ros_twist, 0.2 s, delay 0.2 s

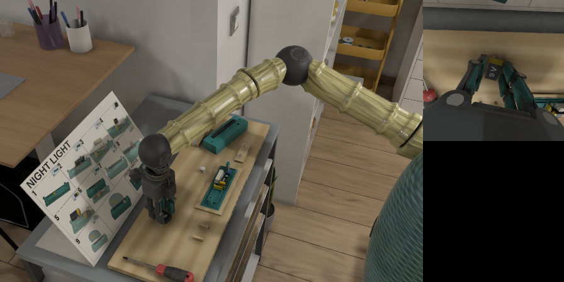R 729 245 56, 1 0 -100, -5 -100 0, 35. Camera 174 845 1026, 41 -63 -66, -84 -54 0

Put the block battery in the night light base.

twist: {linear: {x: 0.000, y: 0.000, z: 0.000}, angular: {x: 0.00, y: 0.00, z: 0.00}}
gripper: {position: 0.035}
